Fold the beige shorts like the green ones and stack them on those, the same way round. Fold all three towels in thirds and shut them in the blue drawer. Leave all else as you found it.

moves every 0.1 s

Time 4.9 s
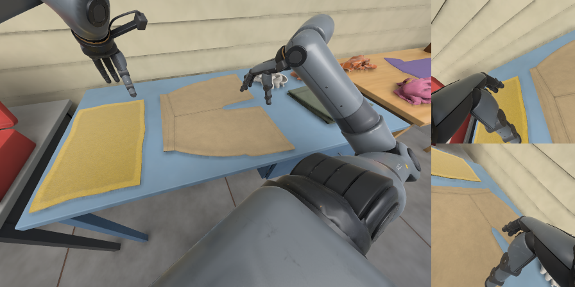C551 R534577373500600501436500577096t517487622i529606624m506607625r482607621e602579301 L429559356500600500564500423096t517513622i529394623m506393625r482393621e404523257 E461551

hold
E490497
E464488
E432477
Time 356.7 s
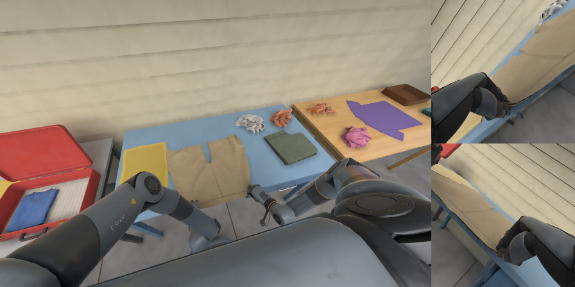C552 R547712327476589539455454576000t514541623i524548624m506554625r487548621e592597297 L469712306476592530524536410000t516464625i524449625m506449626r487452620e448598286 E486552

R499503494509500505500e511520462 L501504495501499504500
R503503493507501503500e511517463 L501504495501499502500
R505501495506501502500e506512473 L501503496
Re503506487
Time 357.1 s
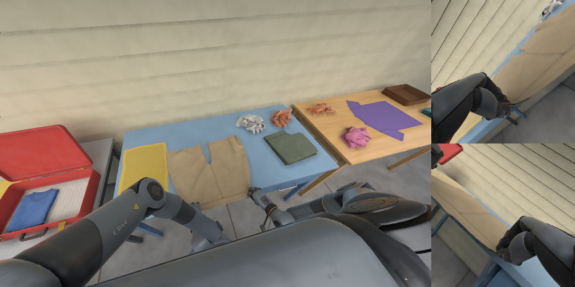C552 R547713326473583548458444572000t514541623i524548624m506554625r487548621e595604284 L469713304473591531524538411000t516464625i524449625m506449626r487452620e450601283 E486552

L500501500
hold
R500501500
hold
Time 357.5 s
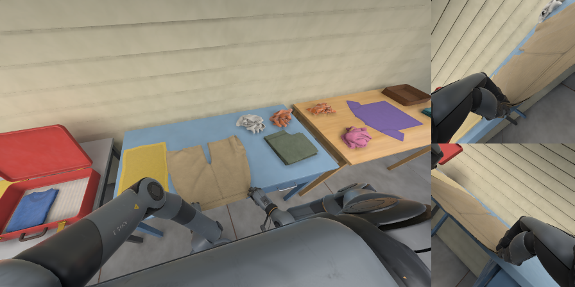C552 R547713325473583548458444572000t514541623i524548624m506554625r487548621e596604282 L469714304474591531524537410000t516464625i524449625m506449626r487452620e450601283 E486552

hold
R500499499
hold
R500501500499501499500t506524489i499486494m500492496r500501500 L500500499t504467486i499518492m500510495r500499501
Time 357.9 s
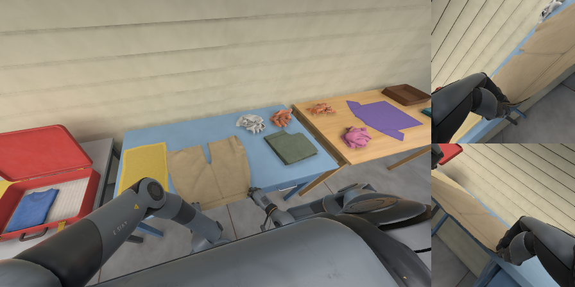C552 R547713325473583548458445572000t514541623i524548624m506554625r487548621e596604282 L469713304473591531524537411000t516464625i524449625m506449626r487452620e450601283 E486552

R501503500497502499500t504510495i500498498m500500498r499507500 L500500497t502482492i500506497m500500497r499492501
R502502497494504498500t503491500i501514501m500510499r498517501 L501499494t501503498i501489500m500489500r498480502
R503499492492506497500t503482501i502521502m500516500r498520501 L502498490t500515499i502482500m500479501r498479500
R504496490491507496500t504481501i502522499m500517500r499513500 L502497487t501518500i502482500m500482500
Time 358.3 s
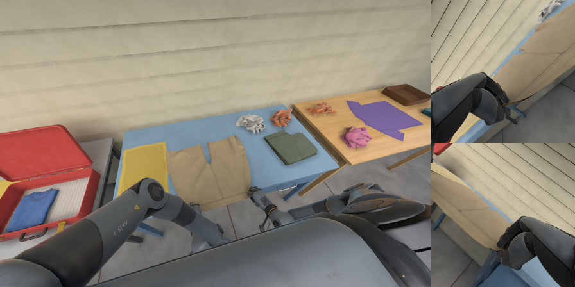C552 R549713323479589542461454580017t517530623i525562626m506565624r486565622e598602282 L470713301473591531524537410018t517470624i525437625m506434626r486433622e450601282 E486552

R503493491491507495500t501487501m500510501r499508499 L501494486t500514500i501487499m500489498
R503491492491505496500t500496500i501506499m500503500r500505499 L500492488t500504499i500495499m500498498
R502489494492503497500i500501500 L498489491i500499500
R502486497494502498500 L497487494t500499500e493494506
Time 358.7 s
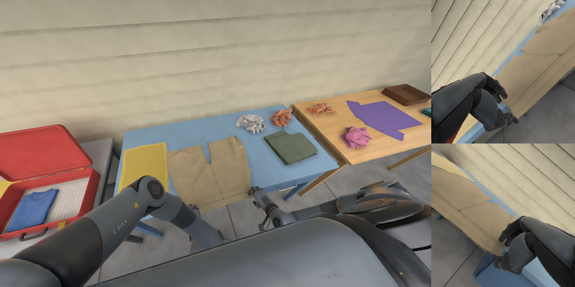C552 R550709320487594531465466587033t517522623i526572624m506571624r485571621e604596281 L470709296474591531524537410033t517478623i526428625m506429624r485429621e450600284 E486552

R502485498495502498500 L497486496e491493507
R501485499495502498500 L496486496e492492507
R500486500495501498500 L495486496499500499500e491490508
R500485502495500498500 L494486498498501497500
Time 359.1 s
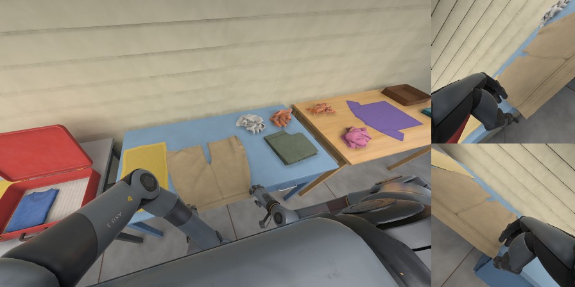C552 R551703319491597524466474590032t517522623i526571624m506571624r485571621e609589281 L468703294475592530525536410032t517478623i526429625m506429624r485429621e446596287 E486552

R499485504496499499500 L494487501497501495500
R498486507497498499500 L493488503496501495500
R498488509497497499500 L492488503495501495500
R497489510497498499500 L492489504496501494500
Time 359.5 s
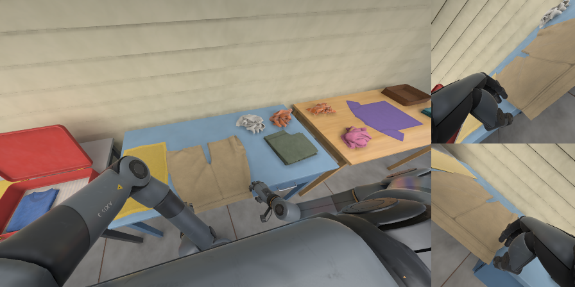C552 R550697322492598519463479590032t517522623i526571624m506571624r485571621e611583283 L465698295483595525526528408032t517478623i526429625m506429624r485429621e441589292 E486552

R496489511497498499500 L493491505496501495500
R495490511498498499500 L493492506496501495500
R496491512498498499500 L493492507497501495500
R495493512498498499500 L493493507497501496500
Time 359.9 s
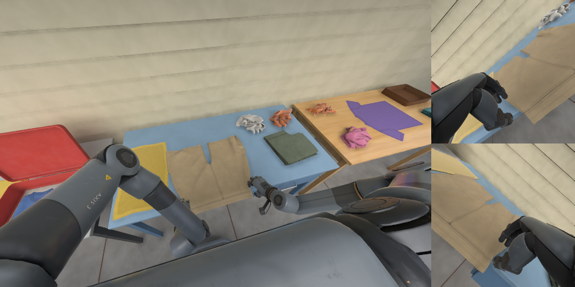C552 R548693327493599515460484590032t517522623i526571624m506571624r485571621e612579285 L462694298491598520526522406032t517478623i526429625m506429624r485429621e436581296 E486552

R495493514498498499500 L493494507497501497500e495484506
R496494512 L494495507498501497500e498485506
R497495509499499500500 L495496506498501497500e498488504
R497497506499499500500 L497497504
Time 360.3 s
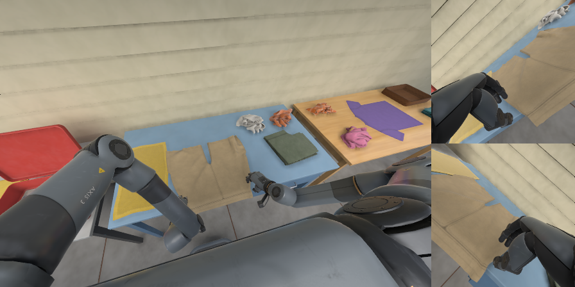C552 R546691332494599513458486589032t517522623i526571624m506571624r485571621e612578287 L460692301495598517525517405032t517478623i526429625m506429624r485429621e434575298 E486552

R498498503 L498498502
hold
hold
R500500500
L501500499500499499500
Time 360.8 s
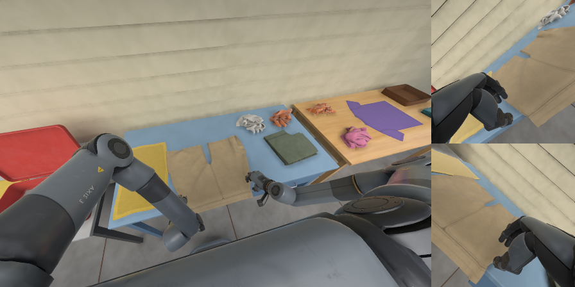C552 R546691332494599512458486589032t517522623i526571624m506571624r485571621e612577288 L460692301495598517526517405032t517478623i526429625m506429624r485429621e434574298 E486552

L502500498499498498500
L506500495498494495500
L511500490498489491500
L517499486497485487500e493507497
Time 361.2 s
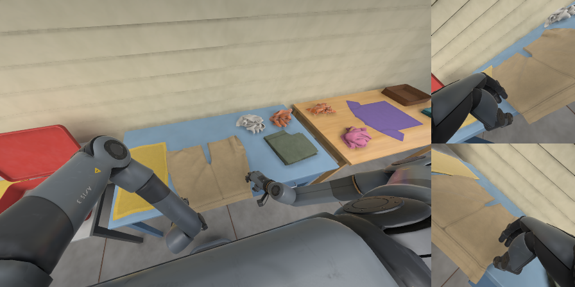C552 R546691332494599512458486589032t517522623i526571624m506571624r485571621e612577287 L464692297504599514539511408032t517478623i526429625m506429624r485429621e432575297 E486552

L522497484496480483500e492507496
L526495482494474479500e488509494
L529492482494469477500e485510493
L532488483493465475500e483512491
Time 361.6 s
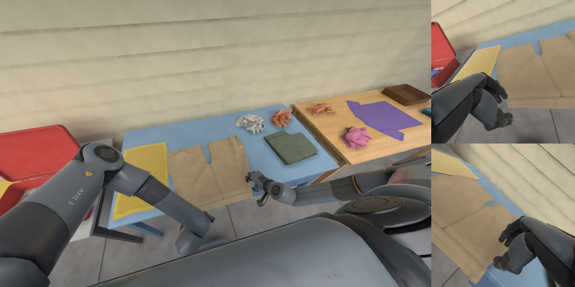C552 R546691332494599512458486589032t517522623i526571624m506571624r485571621e611577287 L477689290530595513573487433032t517478623i526429625m506429624r485429621e427579295 E486552

L533484486492461473500e480512489
L533479489491456472500e478513487
L532474493491451471500e477515484
L528471498490448472500e475514482
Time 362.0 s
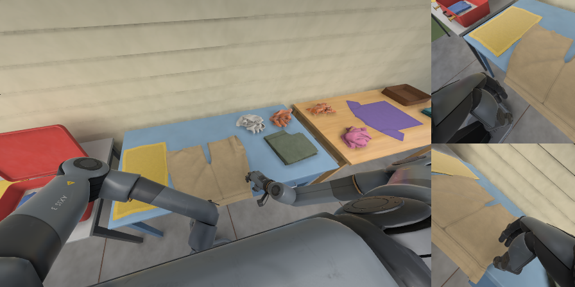C552 R546691332494599512458486589032t517522623i526571624m506571624r485571621e612577287 L492678287552579532584447495032t517478623i526429625m506429624r485429621e418585289 E486552

L522468503488446473500e475513480
L516464507487444473500e473512478
L510463510486443475500e473512475
L503462512485442476500e474511473
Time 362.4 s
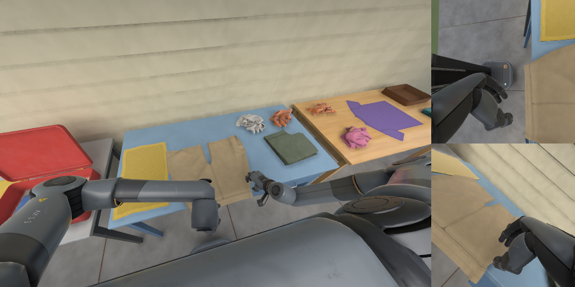C552 R546691332494599512458486589032t517522623i526571624m506571624r485571621e612577287 L498662291540570559531429563032t517478623i526429625m506429624r485429621e407591279 E486552

L497462513484442478500e474509471
L491462514483444480500e475507471
L486462514482445480500
L482463512481447481500
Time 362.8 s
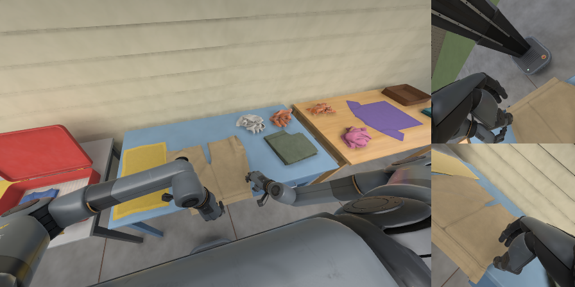C552 R546691332494599512458486589032t517522623i526571624m506571624r485571621e611577287 L492646297510579560449452571032t517478623i526429625m506429624r485429621e396594267 E486552

L480464510481450483500
L479465508482454485500
L478466507482456485500
L479469504483461486500
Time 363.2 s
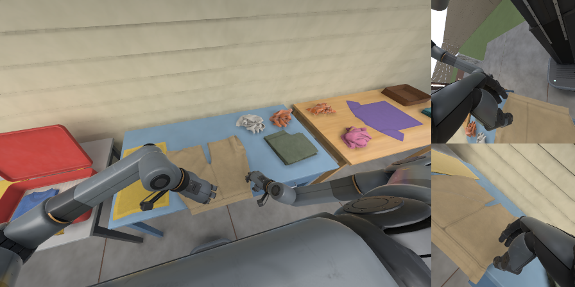C552 R546691332494599512458486589032t517522623i526571624m506571624r485571621e612577287 L482631300496593537405485528032t517478623i526429625m506429624r485429621e388594253 E486552

L481471502484465488500
L482472501485469489500
L484475501487473490500
L486479500489477491500
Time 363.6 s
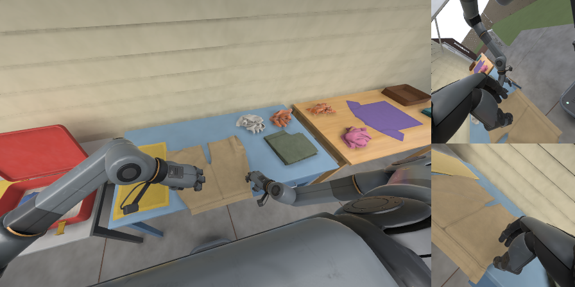C552 R546691332494599512458486589032t517522623i526571624m506571624r485571621e612577288 L475619300501599515401503485032t517478623i526429625m506429624r485429621e383591243 E486552

L489482499490481493500
L492485499492485494500
L494488499494488496500
L496492499496492497500
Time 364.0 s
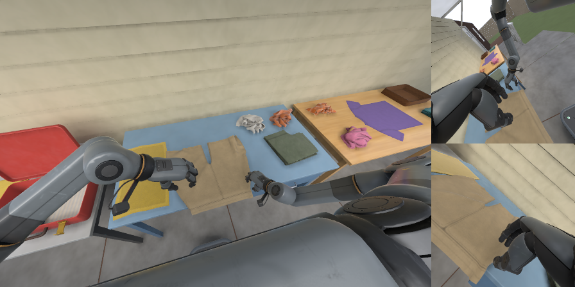C552 R546691332494599512458486589032t517522623i526571624m506571624r485571621e612577288 L471613299507600504407508463032t517478623i526429625m506429624r485429621e380589237 E486552

L497496500498496498500
hold
L500500500
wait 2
R496493507
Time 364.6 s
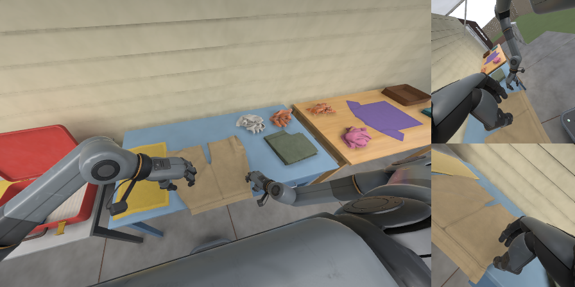C552 R546691332494599512458486589032t517522623i526571624m506571624r485571621e612577287 L471613299508600503408509461032t517478623i526429625m506429624r485429621e380589236 E486552

R490484514499500500500e498491510
R483475522499500499500
R478469528499499499500
R475466530499499499500
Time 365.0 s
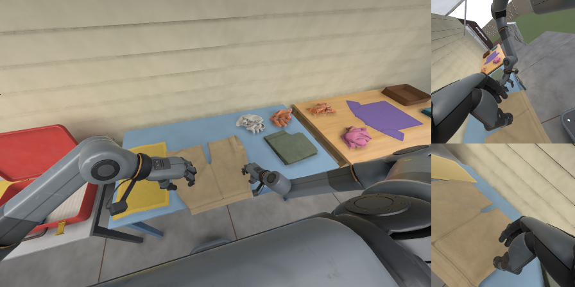C552 R539681341494599511457488589032t517522623i526571624m506571624r485571621e610572292 L471612299508600504408509461032t517478623i526429625m506429624r485429621e380589236 E486552

R474466529499499499500
R473466528499499499500e490483521
R472467528499499500500e487485522
R470468528499499500500e486485522
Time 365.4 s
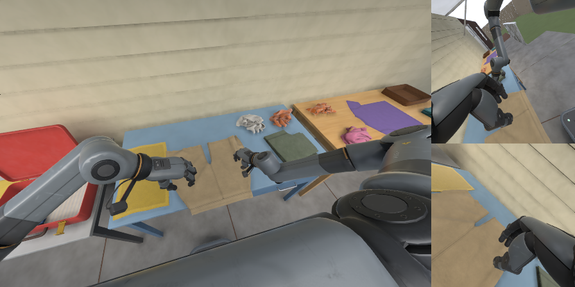C552 R528666353495599509456490589032t517522623i526571624m506571624r485571621e606566301 L471612299508600504408509461032t517478623i526429625m506429624r485429621e380589236 E486552

R469469527499499499500
R468469527499499499500
R467470525499499499500
R465470525499499499500
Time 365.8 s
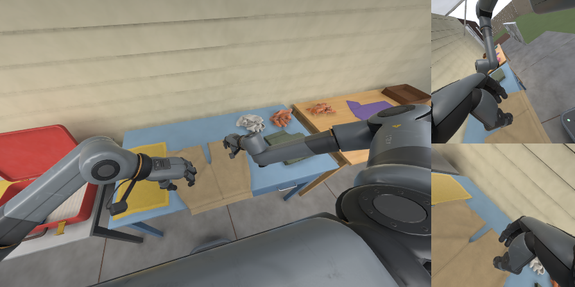C552 R514653364496600507454492588032t517522623i526571624m506571624r485571621e598560311 L471612299508600504408509461032t517478623i526429625m506429624r485429621e380589236 E486552

R464471524499499499500
R464472523499498499500e474485521
R462472522499498500500e470485522
R461472522499499500500e468485521
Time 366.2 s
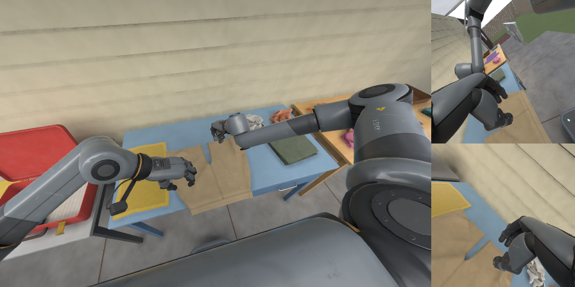C552 R498640374497600505452494587032t517522623i526571624m506571624r485571621e586554320 L471612299508600504408509461032t517478623i526429625m506429624r485429621e380589236 E486552

R461474520499499499500
R459474519499498499500
R459476518499498499500
R457476518499498500500
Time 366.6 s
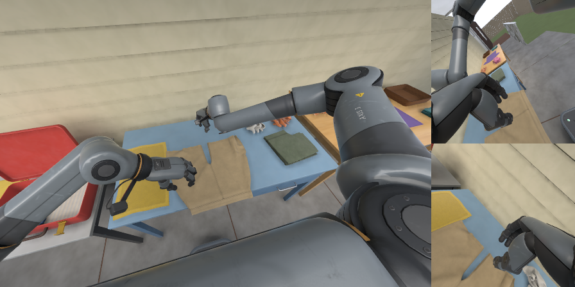C552 R480630383498600503449497586032t517522623i526571624m506571624r485571621e571549327 L471613299508600503408509461032t517478623i526429625m506429624r485429621e380589236 E486552

R456477517499499500500
R456478516499499499500e456490508
R456478515500498499500
R455479514500498500500
